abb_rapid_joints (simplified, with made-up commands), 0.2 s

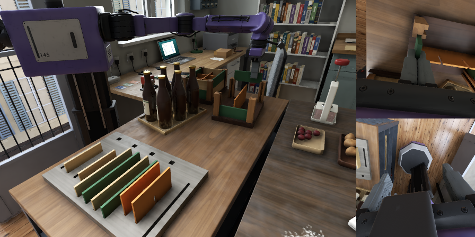R joints 156 53 56 108 -6 -125 111, 401 -240 413, 0 0 -100, -35 -94 0, 94. L joints 95 115 86 63 -58 -108 -144, 155 805 149, 0 0 -100, 80 -60 0, 6. Torso joints 837. Base. Camera 1026 356 446, -87 9 -48, 13 99 -4
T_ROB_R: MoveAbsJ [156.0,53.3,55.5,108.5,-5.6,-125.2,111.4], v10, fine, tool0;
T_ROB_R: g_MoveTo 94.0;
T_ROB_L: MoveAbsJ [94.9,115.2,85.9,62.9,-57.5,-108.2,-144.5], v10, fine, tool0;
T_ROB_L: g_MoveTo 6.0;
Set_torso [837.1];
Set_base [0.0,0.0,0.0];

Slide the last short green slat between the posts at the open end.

T_ROB_R: MoveAbsJ [156.0,53.2,55.5,108.4,-5.6,-125.1,111.4], v10, fine, tool0;
T_ROB_L: MoveAbsJ [95.3,115.1,84.4,62.7,-57.8,-106.7,-145.1], v30, fine, tool0;
T_ROB_L: g_MoveTo 0.2;
